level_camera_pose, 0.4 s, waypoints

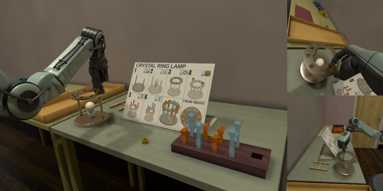R -226 236 919, 0 100 0, -14 0 99, 0, tips 5 43 148, 35 68 149, 9 54 84, -13 50 75. Base. Camera 397, -3 29 96, 100 9 0
R443559480500600500486500599000t500500500i500500500m500500500r500500500 B500500500

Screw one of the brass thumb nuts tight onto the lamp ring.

Rt512504499i493496498m500500499 B499500499
